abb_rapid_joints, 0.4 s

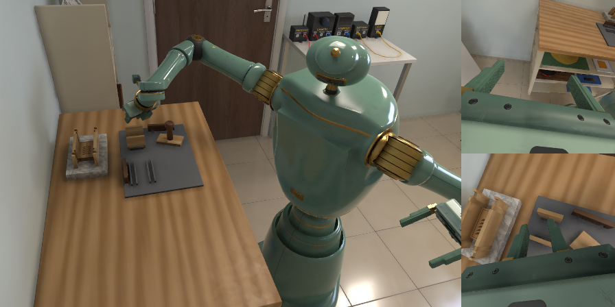R joints 144 70 -136 107 -155 122 74, 473 -536 994, 6 -62 -78, -100 -9 0, 32. L joints -44 30 97 140 -82 93 -62, 254 410 1063, 76 -44 -48, -51 -86 -2, 110. Torso joints 248. Base. Camera 978 507 1728, -55 -57 -62, -75 66 6
T_ROB_R: MoveAbsJ [143.9,69.7,-135.9,106.8,-155.1,121.5,73.9], vmax, fine, tool0;
T_ROB_R: g_MoveTo 32.5;
T_ROB_L: MoveAbsJ [-44.2,30.3,96.8,139.6,-81.7,92.7,-62.3], vmax, fine, tool0;
T_ROB_L: g_MoveTo 110.0;
Set_torso [248.0];
Set_base [0.0,0.0,0.0];

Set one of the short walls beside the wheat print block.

T_ROB_R: MoveAbsJ [145.1,83.4,-131.6,116.1,-163.3,117.1,57.9], vmax, fine, tool0;
T_ROB_R: g_MoveTo 32.4;
T_ROB_L: MoveAbsJ [-44.2,30.3,96.9,139.5,-81.7,92.7,-62.2], vmax, fine, tool0;
Set_base [0.0,0.1,0.0];
